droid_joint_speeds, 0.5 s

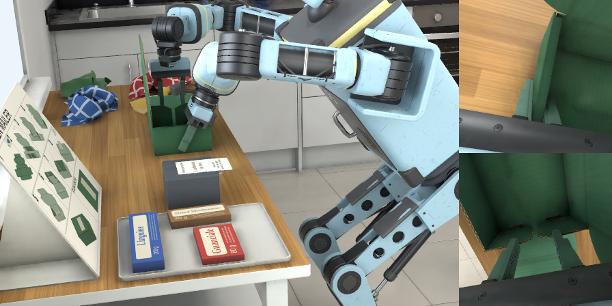R joints 141 52 -99 106 99 -89 -37, 520 -269 81, 1 1 -100, 100 -1 1, 49. L joints 139 7 -108 105 70 -75 103, 521 -28 21, 48 0 -88, 0 -100 0, 9. Torso joints 256. Base. Camera 668 1635 570, -15 -93 -33, -98 18 -5

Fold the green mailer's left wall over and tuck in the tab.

[0.11, 0.00, 0.03, -0.02, 0.09, -0.11, 0.02, 0.54, 0.02, 0.02, 0.02, 0.02, 0.02, -0.01, -0.01, 0.92, 0.006, 0.000, 0.000, 0.000]
